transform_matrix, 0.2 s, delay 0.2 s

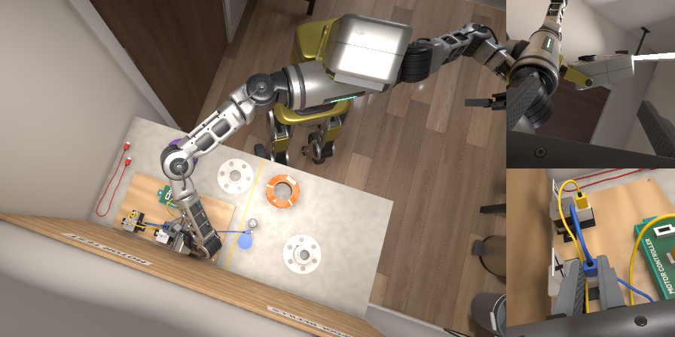R 334 -612 78, -43 -70 -56, -85 53 -1, 16. L 213 363 413, -11 -97 23, 32 19 93, 110. Base. Camera 423 -321 1187, -20 4 -98, 21 98 -1
right matrix: -0.303 -0.848 -0.435 0.334 -0.472 0.530 -0.704 -0.612 0.828 -0.008 -0.561 0.078; gripper: 0.016
left matrix: 0.940 0.325 -0.106 0.213 -0.173 0.186 -0.967 0.363 -0.294 0.927 0.231 0.413; gripper: 0.110
base: 0.000 0.000 0.000

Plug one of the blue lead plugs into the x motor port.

right matrix: -0.303 -0.848 -0.435 0.334 -0.472 0.530 -0.705 -0.612 0.828 -0.008 -0.561 0.062; gripper: 0.000
left matrix: 0.940 0.325 -0.106 0.213 -0.173 0.186 -0.967 0.363 -0.294 0.927 0.232 0.413
